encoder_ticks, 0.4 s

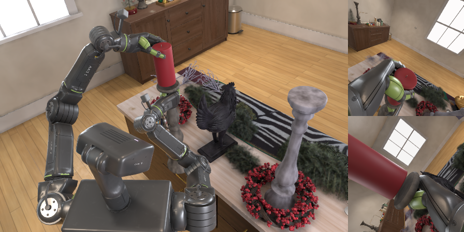R joints 58 -1 -42 113 134 102 -52, 557 -87 481, 98 17 8, 17 -99 -1, 0, tips 14 47 122, 20 52 126, 5 50 124, -12 47 121, -27 53 108. L joints 120 9 -56 62 -92 76 -98, 503 -96 658, -5 -82 -57, -100 3 4, 63, tips 15 -15 125, 20 -91 125, 4 -94 125, -13 -94 122, -27 -89 109. Torso joints 423. Camera -369 -259 1110, 75 13 -65, 9 -99 -10
2707,2036,1575,3330,3578,3204,1451,0,14,47,122,20,52,126,5,50,124,-12,47,121,-27,53,108,3413,2153,1413,2749,1003,2915,930,63,15,-15,125,20,-91,125,4,-94,125,-13,-94,122,-27,-89,109,423

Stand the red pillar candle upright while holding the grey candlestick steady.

2711,2032,1578,3330,3582,3210,1441,0,22,73,108,19,29,114,5,43,120,-12,47,122,-27,53,108,3399,2165,1409,2781,999,2910,945,48,18,-52,114,21,-73,125,4,-81,125,-13,-88,122,-27,-89,109,423
